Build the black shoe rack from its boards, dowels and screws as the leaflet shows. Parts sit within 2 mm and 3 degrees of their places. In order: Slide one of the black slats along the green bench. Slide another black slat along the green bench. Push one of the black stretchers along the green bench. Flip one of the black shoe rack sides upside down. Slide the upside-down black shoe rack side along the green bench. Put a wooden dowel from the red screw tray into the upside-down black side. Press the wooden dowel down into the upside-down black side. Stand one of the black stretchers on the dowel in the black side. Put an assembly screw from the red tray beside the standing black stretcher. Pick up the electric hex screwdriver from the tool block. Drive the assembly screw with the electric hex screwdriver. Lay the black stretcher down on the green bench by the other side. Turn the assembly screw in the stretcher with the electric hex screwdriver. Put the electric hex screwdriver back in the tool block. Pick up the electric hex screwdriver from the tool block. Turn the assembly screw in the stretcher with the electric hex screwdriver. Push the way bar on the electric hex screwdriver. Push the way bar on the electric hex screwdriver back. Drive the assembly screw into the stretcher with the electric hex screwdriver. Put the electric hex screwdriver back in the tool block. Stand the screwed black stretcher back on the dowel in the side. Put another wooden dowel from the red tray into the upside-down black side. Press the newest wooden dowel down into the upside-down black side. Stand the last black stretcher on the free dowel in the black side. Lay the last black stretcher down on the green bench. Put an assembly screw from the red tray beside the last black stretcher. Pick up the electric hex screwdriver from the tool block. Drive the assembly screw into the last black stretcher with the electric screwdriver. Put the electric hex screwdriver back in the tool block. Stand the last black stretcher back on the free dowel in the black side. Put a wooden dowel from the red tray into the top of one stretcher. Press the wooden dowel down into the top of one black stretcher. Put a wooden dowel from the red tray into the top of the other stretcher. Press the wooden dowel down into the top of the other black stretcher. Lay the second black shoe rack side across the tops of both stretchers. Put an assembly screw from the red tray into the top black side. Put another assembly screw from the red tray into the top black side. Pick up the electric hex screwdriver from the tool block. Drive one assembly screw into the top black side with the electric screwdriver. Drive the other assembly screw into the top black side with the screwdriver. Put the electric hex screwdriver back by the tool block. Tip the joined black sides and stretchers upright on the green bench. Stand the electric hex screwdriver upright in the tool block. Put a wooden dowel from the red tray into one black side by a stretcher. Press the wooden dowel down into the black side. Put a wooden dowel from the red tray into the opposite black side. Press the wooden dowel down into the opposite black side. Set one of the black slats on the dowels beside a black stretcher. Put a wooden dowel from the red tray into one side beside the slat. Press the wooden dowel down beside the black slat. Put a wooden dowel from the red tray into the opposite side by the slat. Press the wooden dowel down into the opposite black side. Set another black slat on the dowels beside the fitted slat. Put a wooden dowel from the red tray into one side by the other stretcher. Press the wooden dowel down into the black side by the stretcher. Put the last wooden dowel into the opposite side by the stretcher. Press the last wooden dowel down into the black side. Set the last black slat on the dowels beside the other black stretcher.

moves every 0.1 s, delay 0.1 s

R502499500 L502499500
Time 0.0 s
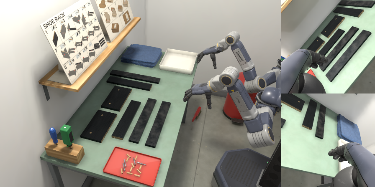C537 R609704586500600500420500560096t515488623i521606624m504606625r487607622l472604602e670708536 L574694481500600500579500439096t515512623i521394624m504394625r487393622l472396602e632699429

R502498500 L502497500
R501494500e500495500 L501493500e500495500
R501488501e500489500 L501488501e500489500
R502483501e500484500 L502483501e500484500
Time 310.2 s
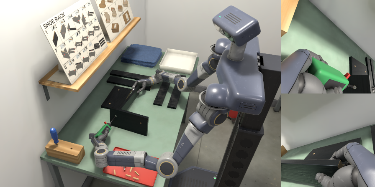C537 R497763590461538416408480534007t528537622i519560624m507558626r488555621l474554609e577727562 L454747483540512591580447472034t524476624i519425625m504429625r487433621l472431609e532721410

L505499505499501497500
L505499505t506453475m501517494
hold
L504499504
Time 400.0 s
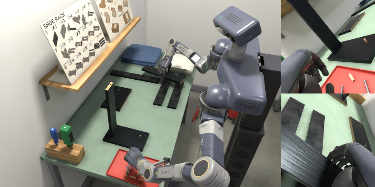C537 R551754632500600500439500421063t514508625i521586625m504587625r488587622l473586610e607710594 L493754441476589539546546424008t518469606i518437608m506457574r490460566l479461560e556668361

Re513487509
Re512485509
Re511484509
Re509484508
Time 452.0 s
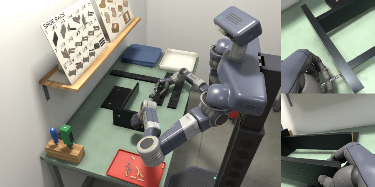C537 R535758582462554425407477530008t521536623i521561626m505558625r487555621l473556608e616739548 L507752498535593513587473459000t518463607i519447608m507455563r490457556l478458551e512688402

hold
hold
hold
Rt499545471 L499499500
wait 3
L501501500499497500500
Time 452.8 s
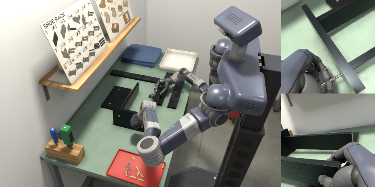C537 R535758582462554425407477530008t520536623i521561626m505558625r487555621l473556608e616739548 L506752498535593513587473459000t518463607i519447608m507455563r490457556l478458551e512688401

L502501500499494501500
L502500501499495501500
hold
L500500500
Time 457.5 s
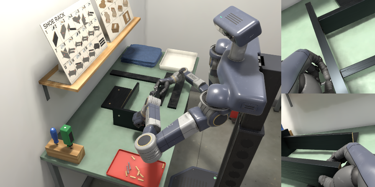C537 R535758582462554425407476529008t519536623i521561626m505558626r487555621l473556608e616739548 L508753502530594515593474474000t518463607i520447608m507455563r490457556l478458551e510691409

hold
Lt502492496i501507496
Lt500498499i500502499
Lt500501500i500499500
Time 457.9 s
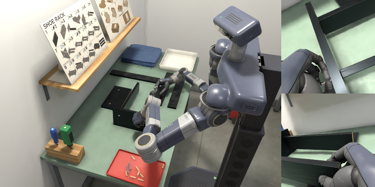C537 R535758582462554425407476529008t519536623i521561626m505558626r487555621l473556608e616739548 L508753502530594515593474474000t518463607i521447608m507455563r490457556l478458551e510692409

Lt499502500i499498500
Lt500504500i500496500
Lt500505500i499494500m500500501
Lt500508500i498490500m500501505r500500503l500500503
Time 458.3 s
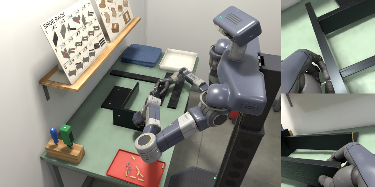C537 R535758582462554425407476529008t519536623i521561626m505558626r487555621l473556608e616739548 L508753502530594515593474474001t518466607i520444608m507455563r490457556l478458551e510692409

Lt500504500m500500506r500502506l500501504
Lm500500506r500501504
Lm500500506r500502505l501503504
Li499500500m500501505r500502504l501502503
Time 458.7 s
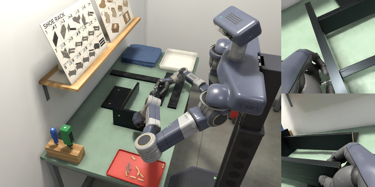C537 R535758582462554425407476529008t519536623i521561626m505558626r487555621l473556608e616739548 L508753502530594515593474474011t518471607i518435608m507456570r490458561l478459555e510692409

Ll501501503
Lr500500502l500500502
hold
L500498500r500500501l500500501
L499495499
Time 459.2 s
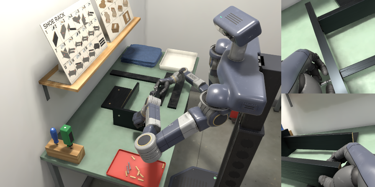C537 R535758582462554425407476529008t519536623i521561626m505558626r487555621l473556608e616739548 L508753502530594515593474474010t518471607i517435608m507457574r490460565l479461559e510692409

L498490498e497491499
L494482494
L492476489
L491476484
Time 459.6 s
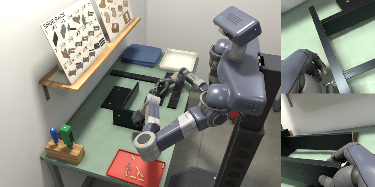C537 R535758582462554425407476529008t519536623i521561626m505558626r487555621l473556608e616739548 L506748501530594515593474475010t518471607i517435608m507457574r490460566l479461559e509688408

L491479482
L493484486
L496489491
L499495496
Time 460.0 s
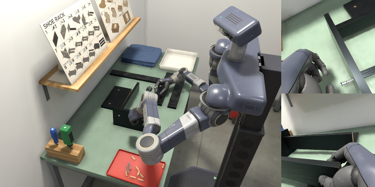C537 R535758582462554425407476529008t519536623i521561626m505558626r487555621l473556608e616739548 L502739494530594515593474475010t518471607i517435608m507457574r490460566l479461559e511683400

L500498499
hold
Rt498545471i498471485m500484491
hold
Lt500503505i499495507m499500506r500500502
R500500499i497472486 Lt500515514i499482515m498493525r499501515l501502506
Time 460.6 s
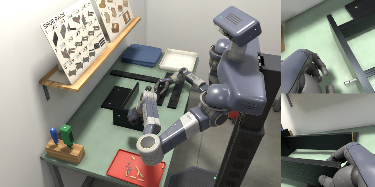C537 R535758582462554425407477530008t520536623i522561626m506558625r487555621l473556608e616739548 L502738493530594515593474474010t518471607i517435608m507457574r490460566l479461559e511683399

Lt499529517i501468516m497468545r498490540l500498529
Lt499532512i504467508m497443543r496456553l496473547
Lt499526503i505480501m496449525r498432538l493443539
Rt498545472i498471486 Lt498514499i503491499m502466506r499450515l493437513
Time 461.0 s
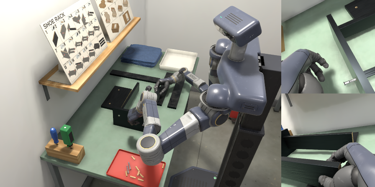C537 R535758582462554425407477530008t519536623i521561626m506558625r487555621l473556608e616739548 L502738493530594515593474474067t517498625i518403626m502429619r488450607l479459590e511683399

Lt498506498m502486500r501477500l496460495
Lt499503499r500491498l500487494
L500497499t500495501i500509501m501506500r500502499l500507503
L498488498t500486501i500516501m500512499r500509499l500506503e498489500
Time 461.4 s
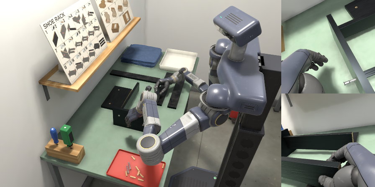C537 R535758582462554425407477529008t519536623i521561626m506558625r487555621l473556608e616739548 L502738493530594515593474474096t515512623i521395624m504394626r487398623l472398604e511683399

L496476496499500501500t500485501m500511500r500511500
L493463495t500488500i500511500m500512500r500511500l500507503
L491454495t500496500i500505500m500505500r500505500l500508503
L490450494500500501500t500495500i500504500m500505500r500504500e498471499
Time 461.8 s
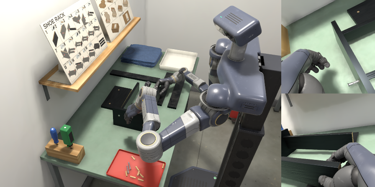C537 R535758582462554425407477529008t519536623i521561626m506558625r487555621l473556608e616739548 L499728492529595514593475475072t515496624i521411625m504407625r487408622l472405607e510677399

L489449493t500498500i501500500m499500500r500503500
L485450491499501502500t500487500i500506500m500503500
L478456489498501502500t500499500i500501500m500503500
L469469483498502503500t500486499i500507500m500505500e504483495
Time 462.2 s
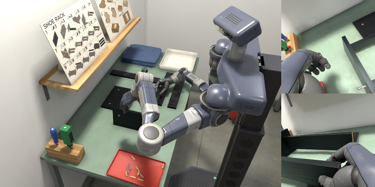C537 R535758582462554425407477529008t519536623i521561626m506558625r487555621l473556608e616739548 L494706489527595513594477475063t515491625i521415625m504411625r487413622l472412610e510665397

L461482478498502505500t500505500i500497500m500502500
L456492476498502506500
L454498475497502506500t500508500
L455500475497502506500
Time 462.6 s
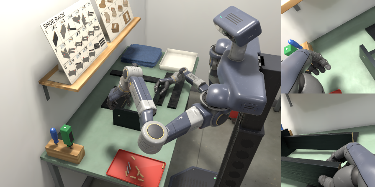C537 R535758582462554425407477529008t519536623i521561626m506558625r487555621l473556608e616739548 L477697480522597510594482472058t515489625i521416625m504415625r487414622l472412610e512661394

L455500475498502507500e502501497
L455500475498501507500e502500497
L455499475497501507500e500502500
L456500475497502506500e498504503
